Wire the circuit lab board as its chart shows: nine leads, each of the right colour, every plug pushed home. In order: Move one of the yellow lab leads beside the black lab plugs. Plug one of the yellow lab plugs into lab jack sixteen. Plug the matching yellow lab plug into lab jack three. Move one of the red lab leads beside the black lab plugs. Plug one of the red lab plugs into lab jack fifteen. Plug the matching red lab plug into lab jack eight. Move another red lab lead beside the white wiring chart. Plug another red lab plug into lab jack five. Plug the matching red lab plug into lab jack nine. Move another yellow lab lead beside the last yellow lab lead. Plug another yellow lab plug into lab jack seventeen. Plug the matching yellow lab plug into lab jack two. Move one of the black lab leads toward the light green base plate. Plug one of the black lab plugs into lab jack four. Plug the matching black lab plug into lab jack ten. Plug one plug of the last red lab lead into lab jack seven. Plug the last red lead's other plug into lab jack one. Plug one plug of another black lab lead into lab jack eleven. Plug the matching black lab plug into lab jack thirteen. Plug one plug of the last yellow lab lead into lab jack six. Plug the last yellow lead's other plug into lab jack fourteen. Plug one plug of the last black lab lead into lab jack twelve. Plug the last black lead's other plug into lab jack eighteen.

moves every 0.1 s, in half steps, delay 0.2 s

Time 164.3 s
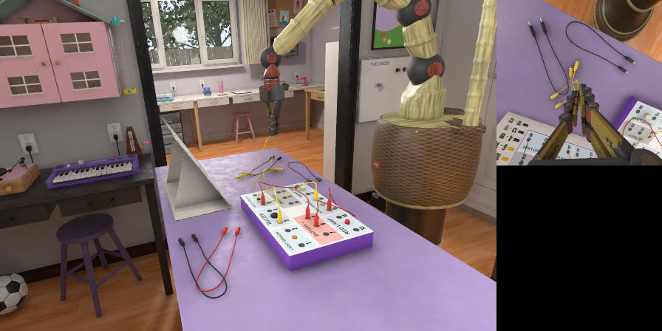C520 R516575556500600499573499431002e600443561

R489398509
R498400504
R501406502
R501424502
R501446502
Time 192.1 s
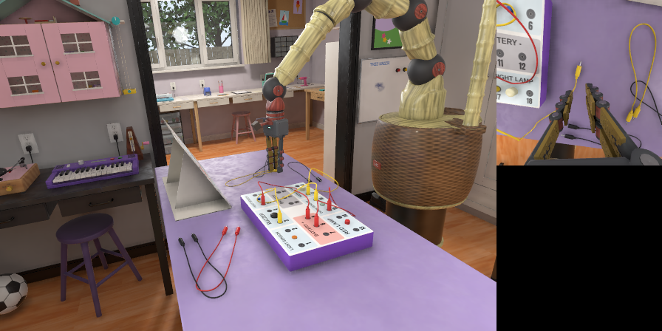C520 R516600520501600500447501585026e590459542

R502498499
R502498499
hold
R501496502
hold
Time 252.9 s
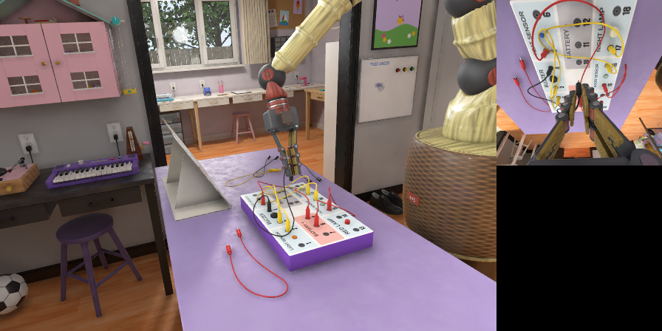C520 R523584462516592463594498535011e593451484

R503550498
R502524499
R503508501
hold
hold
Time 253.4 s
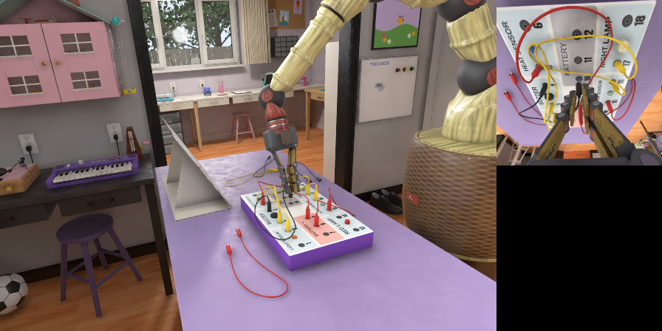C520 R523597463516592464594498535011e587460486

hold
hold
R502496499
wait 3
R504500500503500501500
R506504499
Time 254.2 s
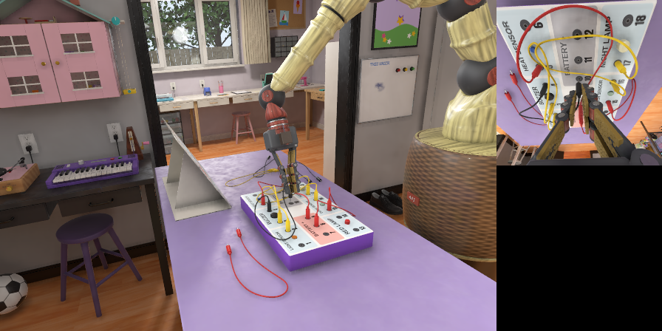C520 R523597463515592464594498535011e587460485

R506506499
R503506501
R503506501
R503506501501500502500
hold
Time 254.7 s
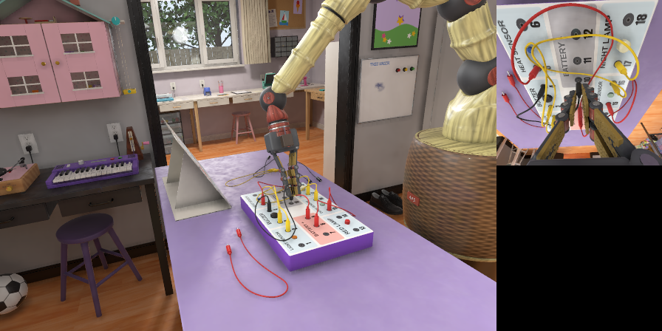C520 R523599463515592465594498535011e587460485

hold
R502500499
hold
R503502501
R503506501
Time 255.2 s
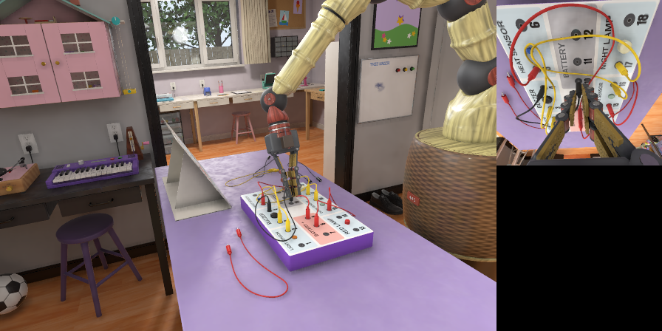C520 R523600463515593466594498535011e587460485

R503514501497500499500
R503518501
R503520501500500500500
R503522498504500502500
R505518497505500501500
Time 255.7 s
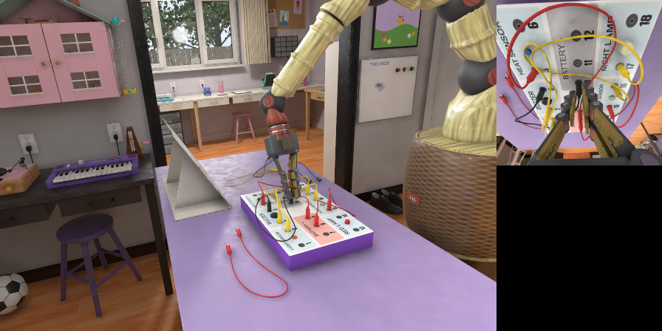C520 R523601463515592464594498535011e585462485

R504516495506500503500
R504514495
R503508498498500501500
R503502501494500497500
R503502501494500497500
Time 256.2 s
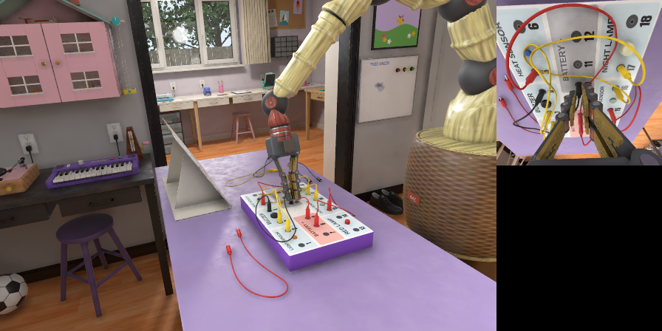C520 R523603463514594468594498535011e585462484

R502500499
R503500498499500503500
hold
hold
R502500499498500501510
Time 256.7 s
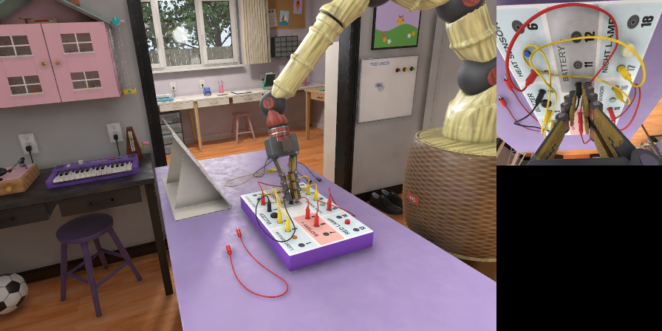C520 R523603463515593466593498535011e585462485

hold
hold
hold
hold
R503498501500500500500
R504494502
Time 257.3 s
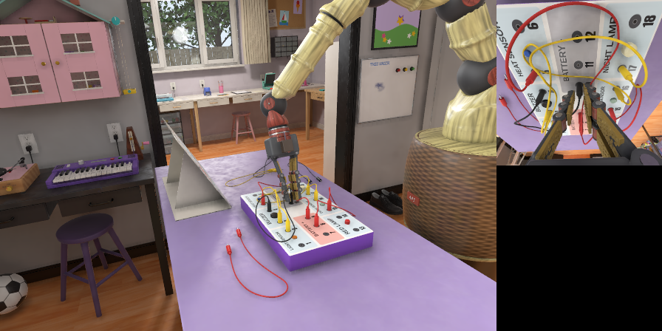C520 R523603462515593465593499536020e585463485

R501478506
R496460514500500500505
R494446517503500501500
R496438516509500504500
R497434511518500508500
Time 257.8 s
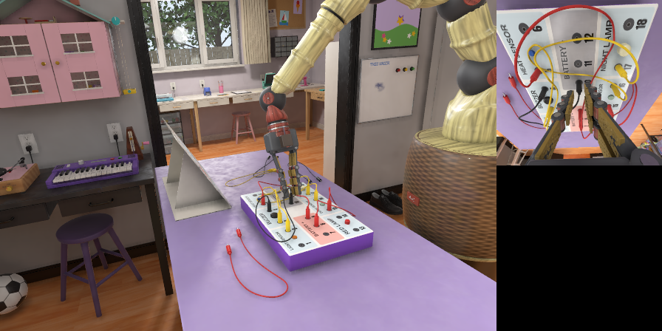C520 R522598464515593466594498535021e587460485

R500436504524500509500
R500450500523500508500
R500466500517498506500
R498482501
R501492502503500501500
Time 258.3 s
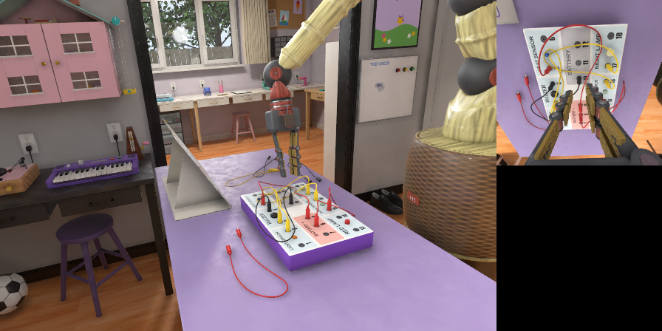C520 R522584466508598482594499535026e596449482

hold
hold
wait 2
R504498502
hold
R504496502
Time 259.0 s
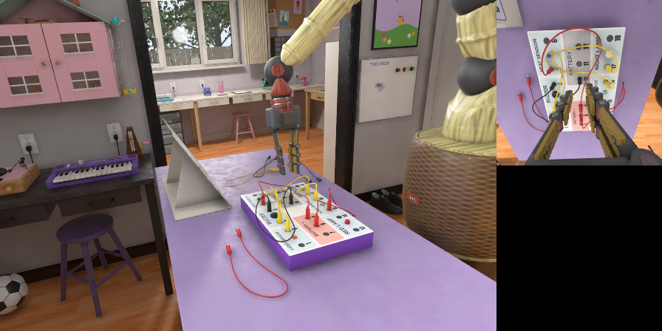C520 R521582466507598484594499535026e598447480

hold
hold
hold
R481500483503502501500
R459502464505504501500
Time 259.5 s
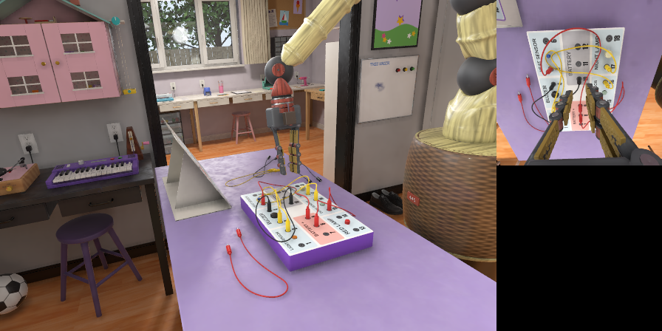C520 R522582466507598484594499535026e598447480

R435506443508506502500
R421508430510510506500
R414508425510510506500
R416506426510510506500
R417510427510510506500
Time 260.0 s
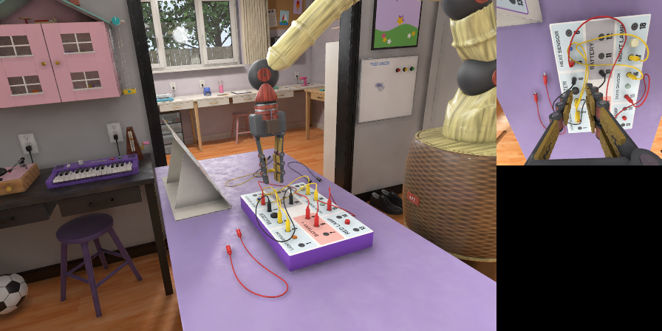C520 R506584453504599491595499530026e590454473

R422518432508508507500
R440542447507506505500
R460562465505504504500
R482560485
R496542498
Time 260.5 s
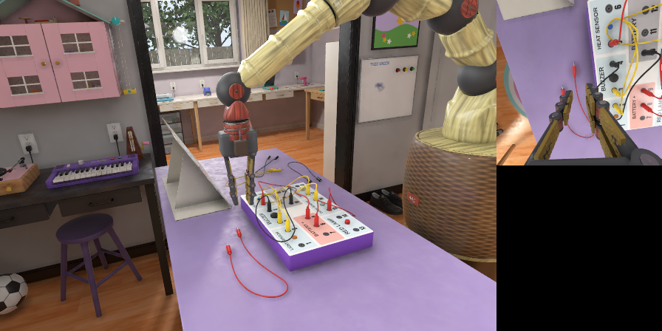C520 R486592436502600500597499523026e577470460

R505518504
R505504504
hold
hold
hold
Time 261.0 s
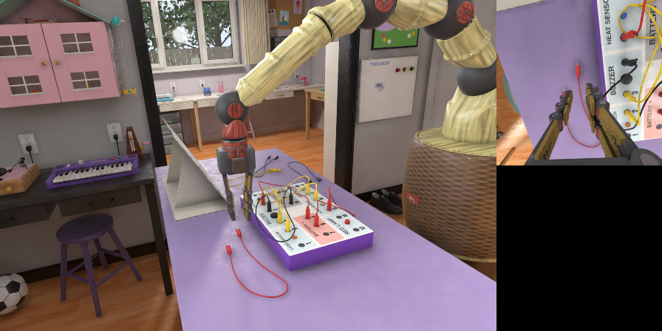C520 R485600434500600500597500523026e573477458

hold
hold
R502496503
hold
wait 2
R499522514500502500500
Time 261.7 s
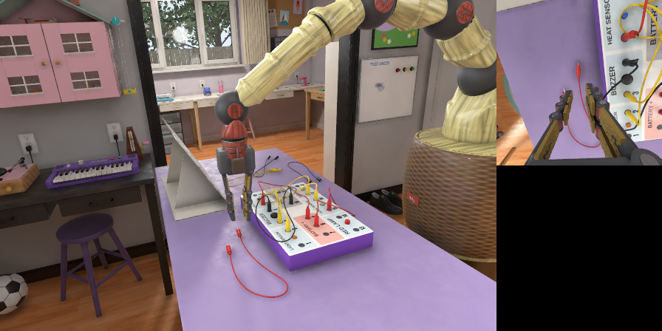C520 R485600434500600500597500523026e573477458

R495550528
R494568531
R495564524
R500552512
R503538505499500503484
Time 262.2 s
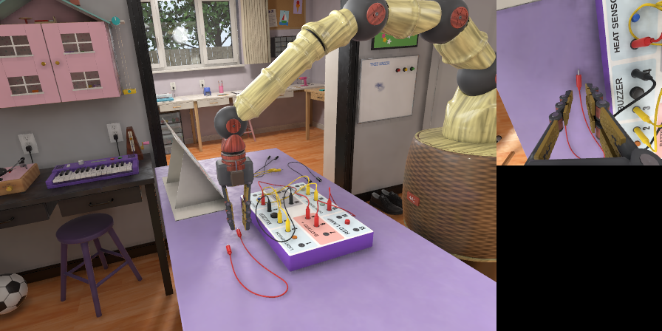C520 R483612439501600500598499522026e570484460

R504518502
R504504502
hold
hold
R498502501
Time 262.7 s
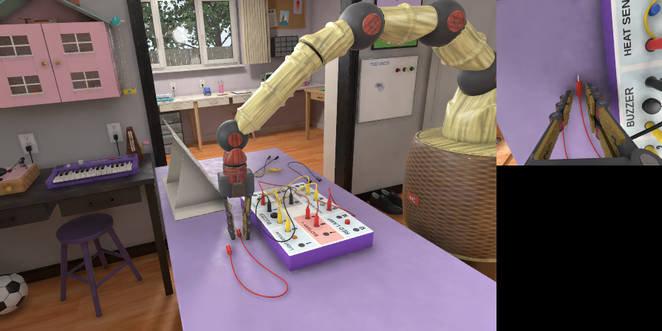C520 R483619440500600500598500522025e568489460

hold
R501500502
hold
hold
R501500502500500500500
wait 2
